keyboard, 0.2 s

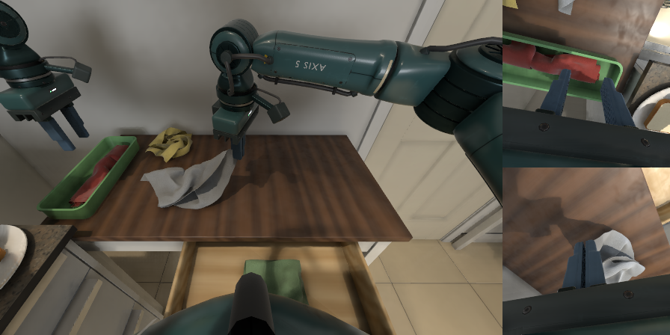R -28 271 352, -3 99 10, -36 8 -93, 2. L -390 244 368, 0 100 1, 0 1 -100, 39. Base. Head 0 42. Camera 1280, 0 67 74, 100 0 0

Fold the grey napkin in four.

R> d29 f4 w5 k2 q5 l1
